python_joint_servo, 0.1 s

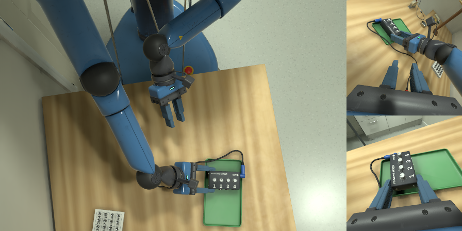R joints -24 42 23 63 -53 82, 589 178 33, 7 80 -59, 100 -8 1, 55. L joints -50 -18 123 -50 -78 -86, 412 77 144, 80 20 -56, 49 -76 43, 30. Torso joints 740. Base. Camera 583 78 1354, -15 -1 -99, 3 100 -1
right.servo_j([-0.411, 0.724, 0.398, 1.093, -0.923, 1.437])
right.gripper.move(0.055)
left.servo_j([-0.875, -0.318, 2.139, -0.864, -1.355, -1.502])
left.gripper.move(0.030)
torso.move(0.740)
base.move(0.000, 0.000, 0.000)

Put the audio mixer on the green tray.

right.servo_j([-0.412, 0.724, 0.396, 1.095, -0.923, 1.435])
right.gripper.move(0.076)
